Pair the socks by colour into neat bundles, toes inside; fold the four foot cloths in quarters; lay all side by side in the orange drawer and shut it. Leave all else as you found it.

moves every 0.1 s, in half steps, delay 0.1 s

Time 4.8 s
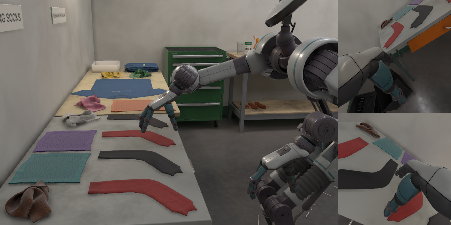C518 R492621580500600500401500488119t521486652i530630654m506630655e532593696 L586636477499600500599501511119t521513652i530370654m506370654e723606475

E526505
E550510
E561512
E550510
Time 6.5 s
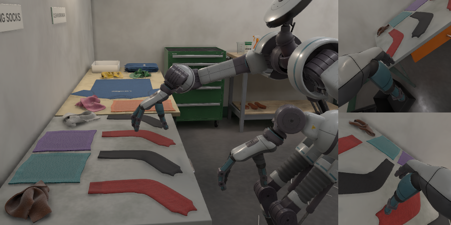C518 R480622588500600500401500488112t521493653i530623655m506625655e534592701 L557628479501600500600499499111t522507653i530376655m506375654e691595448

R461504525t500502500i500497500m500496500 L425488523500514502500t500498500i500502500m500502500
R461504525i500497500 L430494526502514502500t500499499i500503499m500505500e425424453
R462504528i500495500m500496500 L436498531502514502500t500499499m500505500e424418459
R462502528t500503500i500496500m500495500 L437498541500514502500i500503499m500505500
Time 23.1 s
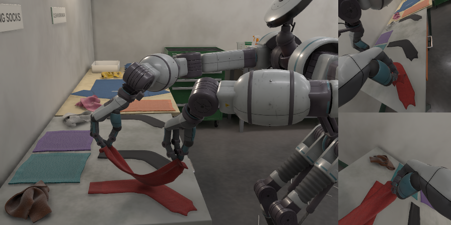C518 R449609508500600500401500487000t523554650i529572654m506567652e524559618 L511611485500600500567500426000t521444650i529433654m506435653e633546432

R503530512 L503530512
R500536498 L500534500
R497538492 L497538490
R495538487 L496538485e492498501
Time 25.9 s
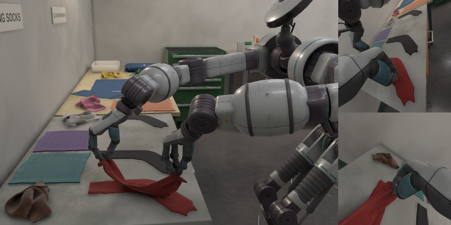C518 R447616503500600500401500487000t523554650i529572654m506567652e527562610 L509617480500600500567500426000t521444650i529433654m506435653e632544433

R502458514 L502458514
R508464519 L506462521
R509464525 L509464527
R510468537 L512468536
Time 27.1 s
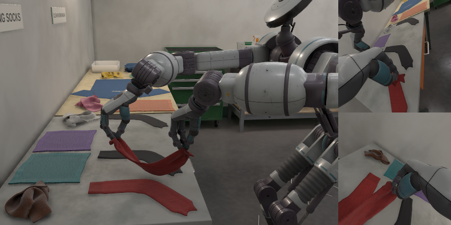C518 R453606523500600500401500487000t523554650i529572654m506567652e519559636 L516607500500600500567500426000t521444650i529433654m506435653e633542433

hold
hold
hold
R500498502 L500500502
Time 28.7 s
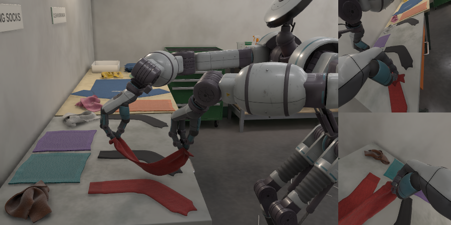C518 R453606523500600500401500487000t523554650i529572654m506567652e519558636 L516607500500600500567500426000t521444650i529433654m506435653e633542433

R498534496 L498534496
R497542492 L497540490
R496536485 L494536485
R494532479 L492532479
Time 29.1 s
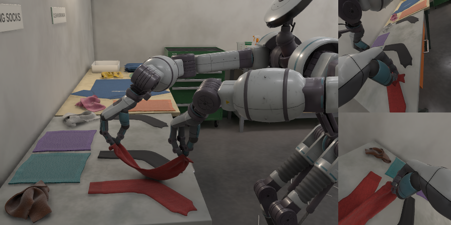C518 R453614521501600500401501487000t523554650i529572654m506567652e520563634 L515614498500600500567500426000t521444650i529433654m506435653e633543433

R493530475 L493530475
R491530473e508508467 L491528473
R491530473e508506465 L491528473
R491528473 L491528473
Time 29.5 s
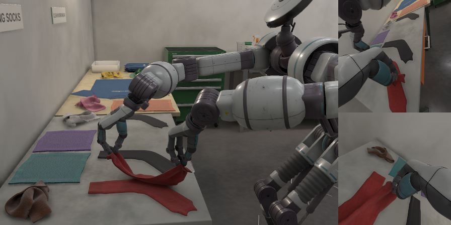C518 R451620516501600500401501487000t523554650i529572654m506567652e522565626 L513620493500600501567500426000t521444650i529433654m506435653e632544433

R491526473 L491528473
R491526471 L491528473
R491526471 L491526471
R491528471 L491528471
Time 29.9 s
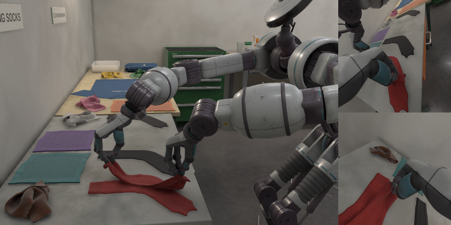C518 R449626509501600500401501487000t523554650i529572654m506567652e525568618 L511626487500600500567500426000t521444650i529433654m506435653e631545433

R491528473 L491528473
R491528473 L491526473
R491526473 L491526473
R491526473 L491528473
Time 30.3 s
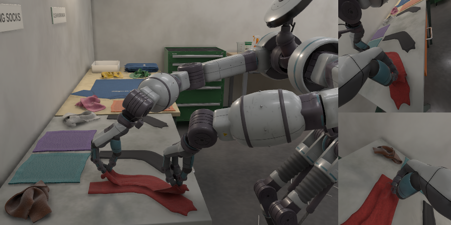C518 R447632503501600500401501487000t523554650i529572654m506567652e529570609 L509632481500600500567500426000t521444650i529433654m506435653e629546433

R491528473 L491528473
R491530473 L491528473
R493526475 L493526475
R496514485 L494516483
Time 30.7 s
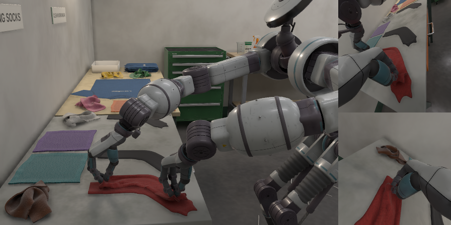C518 R445638498501600500401501487000t523554650i529572654m506567652e534572598 L507638475500600501567500426000t521444650i529433654m506435653e626547434

R498504496
hold
hold
hold
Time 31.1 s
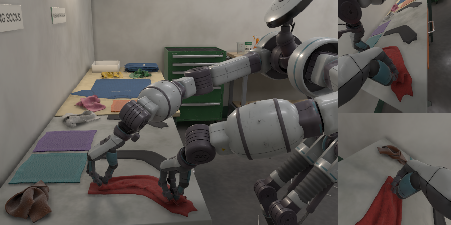C518 R445638497500600500401500487000t523554650i529572654m506567652e535572597 L507639475500600500567500426000t521444650i529433654m506435653e626547434

R500502498 L500502500
R500508498 L500508500
R500514500 L500514500
R500514500 L502516500
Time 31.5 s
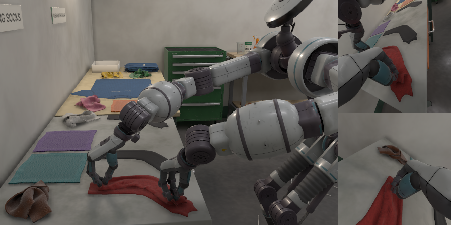C518 R445640497500600500401500487000t523554650i529572654m506567652e535573597 L507640474500600500567500426000t521444650i529433654m506435653e626548434

R500512500 L502512500
hold
R498502502t501512496i500487496m500498500
R496500502t501508497i500490497m500499500 L500500498t502491497i500510496m500502499
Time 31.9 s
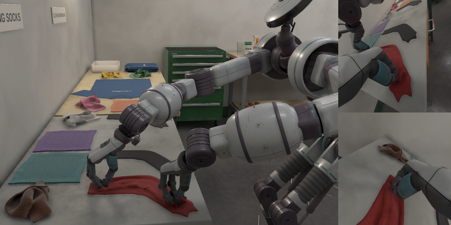C518 R445641497500600500401500487000t523554650i529572654m506567652e536574596 L507642474500600500567500426000t521444650i529433654m506435653e625548434

R496502500t500506498i500491497m499500500 L502502496t501502501i500502499m500498501
R496502498t500502499i500493498m500502500 L502502496t500512503i500495501m500492502
R494500497t499495501i500498499m500504501 L504500497i500497501m500494502
R494500499t499487503i501504501m500509502 L505500495t501514503i500493501m500493501
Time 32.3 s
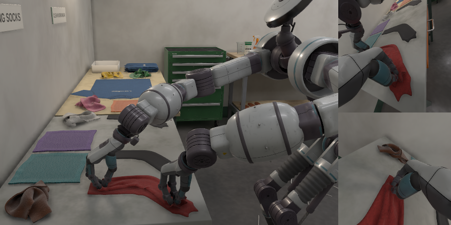C518 R444642497500600500401500487000t522552651i529571654m506569653e537574594 L508642474500600500567500426003t521453652i530430654m506429654e626548434

R494500499t499489503i501502501m500505502 L505500495t501506501i500496500m500498500
R494500499t500489502i500506501m500506501 L505502495t500505500i500493500m500496500
R492500499t500495501i500501500m500501500 L505502495t500501500i500496500m500499500
R492500499t500493500i500504500m500504500 L505502495t500505500i500494500m500496500
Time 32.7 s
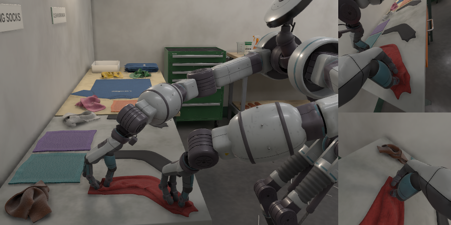C518 R442641497501600500401501487016t521540653i530576655m506576654e538573592 L509642473500600500567500426015t521459653i530424655m506425654e627548433

R492500499t500497500i500501500m500501500 L505500495t500504500
R492500497t500494500i500504500m500504500 L505500495t500507500i500493500m500494500
R492502499t500497500i500501500m500501500 L505500495t500503500i501496500
Rt500494500i500505500m500504500 L505502495t500504500i501494500m500495500
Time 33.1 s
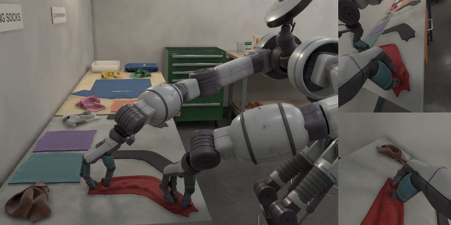C518 R441641497501600500401501487024t521534653i530579655m506579654e540572589 L510642471500600500567500426026t521465653i530417654m506420654e629548433

R496500500t500497500i500502500m500502500e502490496 L504502497t500501500m500498500
R496500500t500494499i500505500m500505500e500488498 L502500496t500505500i500494500m500495500
R496498502t500497500i500502500m500502500e500494500 L502500496t500503500i500496500m500497500e500494500
Rt500495500i500505500m500505500e502500502 Lt500505500i499494500m500493500
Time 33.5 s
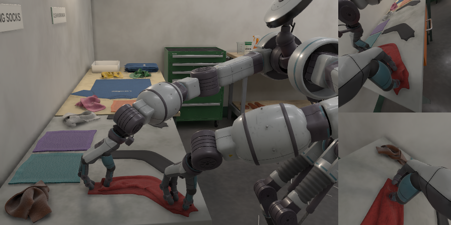C518 R440641497500600500401500487033t521529653i530583655m506583654e540571588 L511642470500600500567500426035t521469653i530412654m506415654e629548433

Rt500494500i500507500m500507500 Lt500507500i499492500m500491500
Rt500493500i500510500m500510500 Lt500508500i499491499m500491500
Rt500496500i500507500m500507500 Li500493499m500495500
Rt500498500 Li500496500
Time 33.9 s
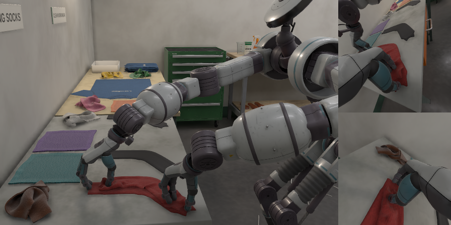C518 R440641497500600500401500487049t521523653i530592655m506592654e541571588 L511642470500600500567500426051t521476653i529403654m506406654e629548433

L500500500i500499501
Li500504501m500500501
Li500505501
R498494500 L500494500i500505500
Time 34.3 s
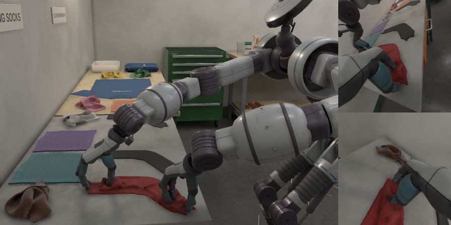C518 R440641497500600500401500487050t521523653i530593655m506593654e541571588 L511642470500600500567500426052t521477653i529404655m506406655e629548433

R498484498 L500484500i500504500
R498472498 L500472500
R498464498 L500464500i501500500
R498458500 L500456500i500499500m500501499
